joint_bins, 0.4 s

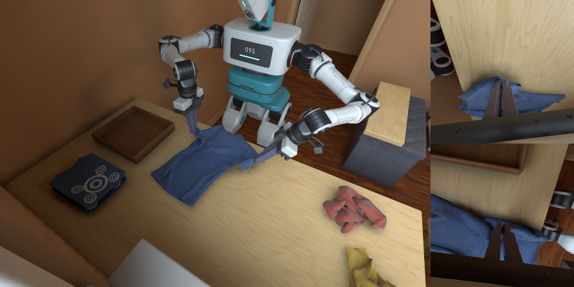R joints 95 13 -85 69 -86 95 -36, 539 -44 80, 0 6 -100, -100 -3 0, 7. L joints 65 60 -54 92 -78 80 -46, 517 248 55, 15 -53 -84, 96 28 -1, 4. Torso joints 203. Base. Camera 1072 401 690, -59 -38 -71, -54 84 0

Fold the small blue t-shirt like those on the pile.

121 155 132 145 130 121 119 15 130 132 129 115 136 149 91 3 128 128 128 128
